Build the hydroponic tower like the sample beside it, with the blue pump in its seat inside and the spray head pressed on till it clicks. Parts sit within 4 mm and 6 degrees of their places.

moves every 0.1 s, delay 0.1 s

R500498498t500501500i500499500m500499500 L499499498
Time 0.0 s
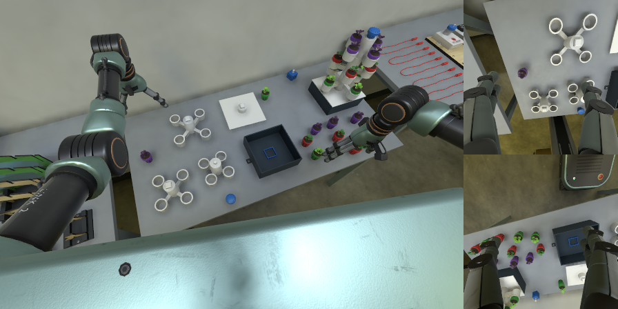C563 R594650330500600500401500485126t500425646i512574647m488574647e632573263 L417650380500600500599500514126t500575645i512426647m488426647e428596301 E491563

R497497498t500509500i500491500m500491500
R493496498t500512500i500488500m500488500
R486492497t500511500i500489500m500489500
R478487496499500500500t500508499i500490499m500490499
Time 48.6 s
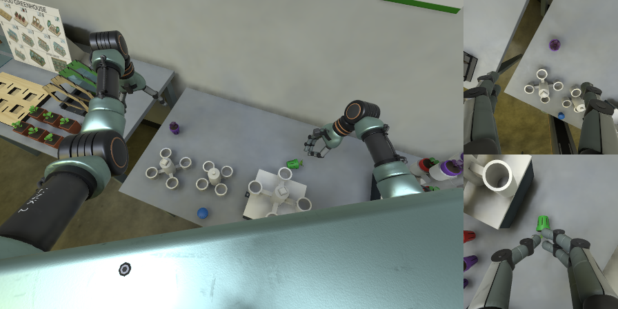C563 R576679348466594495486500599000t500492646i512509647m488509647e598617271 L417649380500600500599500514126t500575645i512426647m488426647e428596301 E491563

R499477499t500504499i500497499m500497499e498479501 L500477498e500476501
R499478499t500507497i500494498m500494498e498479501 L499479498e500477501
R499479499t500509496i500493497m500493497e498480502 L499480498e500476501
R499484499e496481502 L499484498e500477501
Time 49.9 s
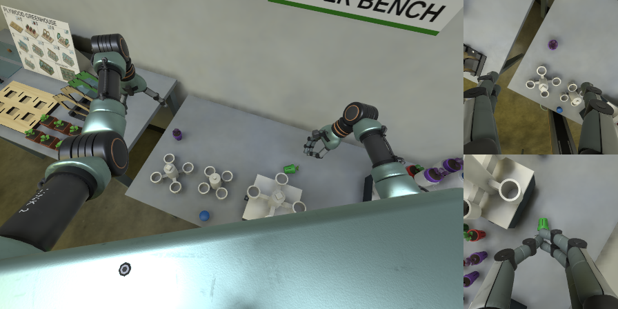C563 R575681347466594495486500599000t500496645i512505646m488505646e597617270 L417651379500600500599500514126t500575645i512426647m488426647e428596300 E491563

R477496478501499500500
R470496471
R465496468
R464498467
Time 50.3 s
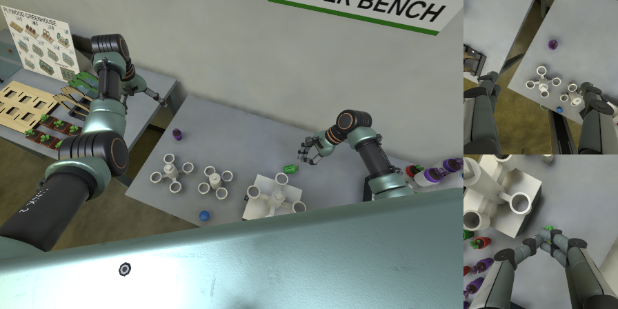C563 R569681341466594495485499599000t500496645i512505646m488505646e596619262 L417651379500600500599500514126t500575645i512426647m488426647e428596300 E491563

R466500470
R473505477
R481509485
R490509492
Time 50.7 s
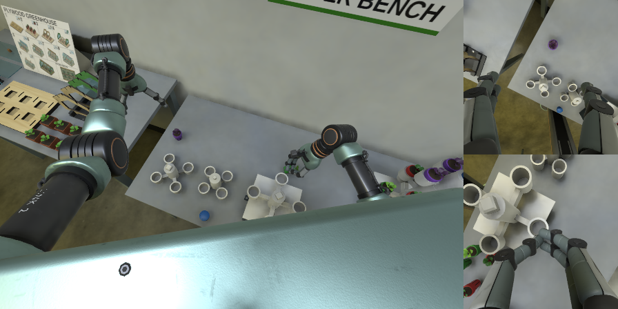C563 R555681328466594496485499599000t500496645i512505646m488505646e590624252 L417651380500600500599500514126t500575645i512426647m488426647e428596301 E491563

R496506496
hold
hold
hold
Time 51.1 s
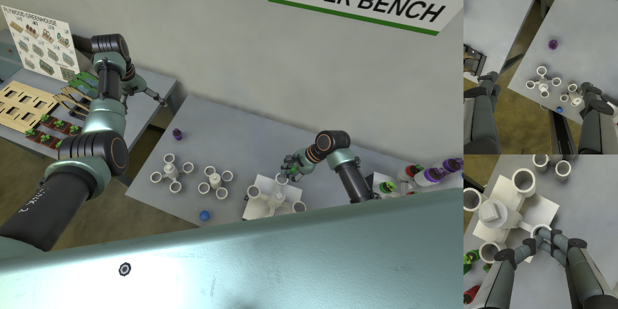C563 R551684326466594495485499599000t500496645i512505646m488505646e587625250 L417651380500600500599500514126t500575645i512426647m488426647e428596301 E491563

R501499499498503500500t500499500i500501500m500501500
R502499500496507500500t500484503i500515502m500515502
R504499501493513500500t500471502i500532501m500532501 L500499499
R506498501490518500500t500461500i500536500m500536500
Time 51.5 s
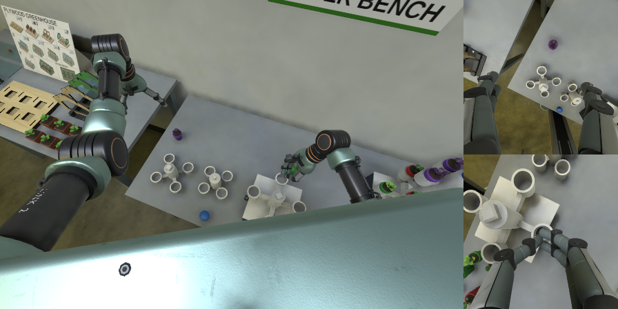C563 R551684326466594494489502599000t500493645i512507647m488507647e587625251 L417651380500600500599500514126t500575645i512426647m488426647e428596301 E491563

R508498501486523501500
R509498502484526501500i500516498m500516498
R510499502482528501500t500493499i500507499m500507499
R510498502482528500500
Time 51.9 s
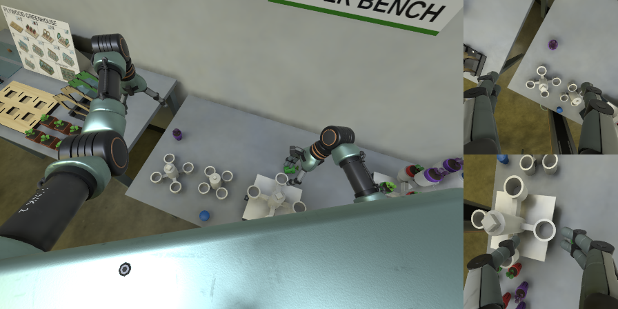C563 R554684326462592488520520596069t500456646i512542647m488542647e590624255 L417651380500600500599500514126t500575645i512426647m488426647e428596301 E491563

R511498502481528500500
R510498503481529500500i500501500m500501500
R510499502481529500500
R510498502481529500500
